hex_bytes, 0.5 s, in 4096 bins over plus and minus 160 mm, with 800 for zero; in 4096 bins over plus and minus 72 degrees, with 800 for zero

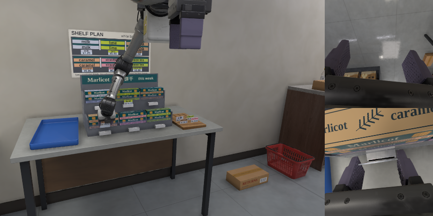R -336 434 1285, -27 76 59, 91 0 42, 59. L 42 -15 464, 0 100 0, -13 0 99, 94. Base. Camera 529, 1 25 97, 100 -3 0

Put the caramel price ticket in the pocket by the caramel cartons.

79E7F98828008008006C1800800800800800800000800800800
